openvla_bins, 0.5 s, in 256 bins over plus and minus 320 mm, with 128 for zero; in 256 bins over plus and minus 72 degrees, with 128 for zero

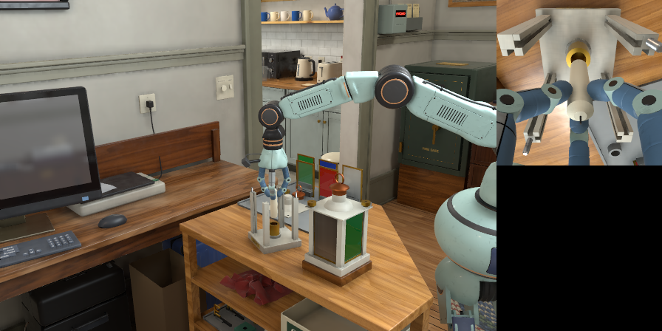R 78 88 1480, 3 95 30, 14 -30 94, 17, tips 0 -16 146, 14 8 146, -15 8 146. Base. Camera 693, -3 -95 -30

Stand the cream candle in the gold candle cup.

128 133 129 129 128 129 4 128 128 128 128 128 128 128 128 128 128 128 128
